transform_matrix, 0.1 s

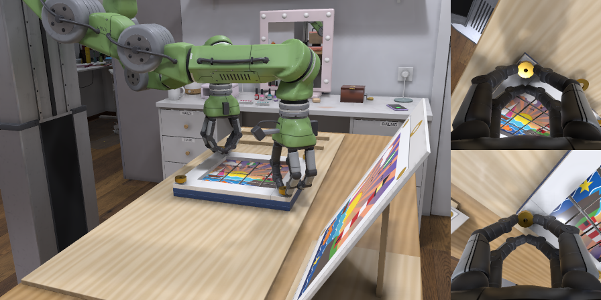R 660 -132 58, 0 0 -100, -67 74 0, 19, tips 19 -18 146, 18 18 147, -18 5 142, -18 -6 142. L 417 85 57, 0 0 -100, 79 62 0, 19, tips 19 17 146, 18 -18 146, -18 -6 142, -18 5 142. Base. Camera 851 -983 400, -35 89 -29, 93 36 -3
right matrix: -0.742 -0.670 -0.001 0.660 -0.670 0.742 -0.003 -0.132 0.003 -0.001 -1.000 0.058; gripper: 0.019; thumb: 0.019 -0.018 0.146; index: 0.018 0.018 0.147; middle: -0.018 0.005 0.142; ring: -0.018 -0.006 0.142
left matrix: -0.616 0.787 -0.005 0.417 0.787 0.616 0.003 0.085 0.005 -0.002 -1.000 0.057; gripper: 0.019; thumb: 0.019 0.017 0.146; index: 0.018 -0.018 0.146; middle: -0.018 -0.006 0.142; ring: -0.018 0.005 0.142
base: 0.000 0.000 0.000

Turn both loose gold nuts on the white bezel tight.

right matrix: -0.972 -0.235 -0.004 0.664 -0.235 0.972 -0.002 -0.140 0.004 -0.001 -1.000 0.058; gripper: 0.005; thumb: 0.019 0.000 0.138; index: 0.018 -0.010 0.134; middle: -0.018 -0.008 0.135; ring: -0.018 0.006 0.136
left matrix: -0.166 0.986 -0.004 0.409 0.986 0.166 0.005 0.081 0.005 -0.003 -1.000 0.058; gripper: 0.004; thumb: 0.018 -0.001 0.138; index: 0.018 0.009 0.133; middle: -0.018 0.007 0.135; ring: -0.018 -0.008 0.135
